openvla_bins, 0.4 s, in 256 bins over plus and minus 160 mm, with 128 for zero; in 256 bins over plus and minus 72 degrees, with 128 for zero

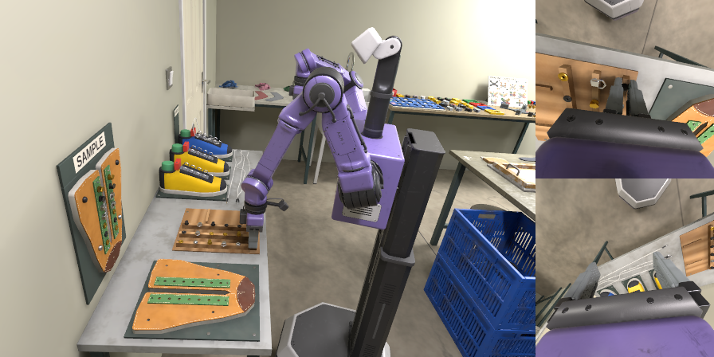R 123 -250 1376, -8 89 45, -25 42 -87, 94. L -47 203 1099, -8 89 45, 4 45 -89, 13. Base. Camera 707, 8 -89 -45

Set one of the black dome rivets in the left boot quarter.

128 128 128 128 128 128 255 128 123 125 128 128 128 0 128 128 128
